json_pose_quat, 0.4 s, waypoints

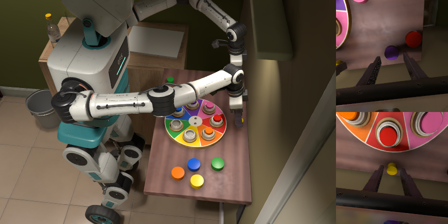R 624 38 31, 25 3 -97, -11 99 0, 49. L 583 235 60, 13 2 -99, -12 99 0, 66. Base. Camera 527 -854 1094, -14 62 -77, 97 22 0
{"right": {"position": [0.624, 0.038, 0.031], "rotation": [0.125, -0.057, 0.990, 0.007], "gripper": 0.049}, "left": {"position": [0.583, 0.235, 0.060], "rotation": [0.065, -0.060, 0.996, 0.006], "gripper": 0.066}, "base": [0.000, 0.000, 0.000]}

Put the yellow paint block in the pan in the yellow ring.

{"right": {"gripper": 0.024}, "left": {"position": [0.582, 0.235, 0.060]}}
